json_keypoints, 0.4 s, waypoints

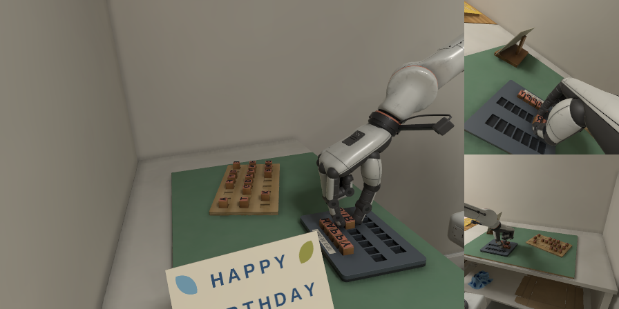R 509 -71 51, 4 3 -100, 99 -15 3, 6, tips 22 45 176, 23 82 178, 9 64 89, -14 61 79, -31 59 72. Base. Camera 890 456 431, -25 -91 -34, -95 30 -9
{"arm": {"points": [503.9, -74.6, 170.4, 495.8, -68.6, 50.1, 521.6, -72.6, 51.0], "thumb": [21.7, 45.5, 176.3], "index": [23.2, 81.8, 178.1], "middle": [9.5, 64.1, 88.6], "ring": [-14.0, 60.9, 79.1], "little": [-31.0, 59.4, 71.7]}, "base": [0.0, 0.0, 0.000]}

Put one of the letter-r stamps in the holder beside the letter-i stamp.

{"arm": {"points": [503.3, -74.5, 170.0, 493.6, -68.2, 49.7, 522.5, -72.7, 50.7], "thumb": [21.5, 42.8, 176.4], "index": [23.0, 84.7, 178.4], "middle": [9.4, 64.1, 88.4], "ring": [-14.4, 60.6, 79.3], "little": [-30.3, 59.1, 72.5]}, "base": [0.0, -0.1, 0.000]}
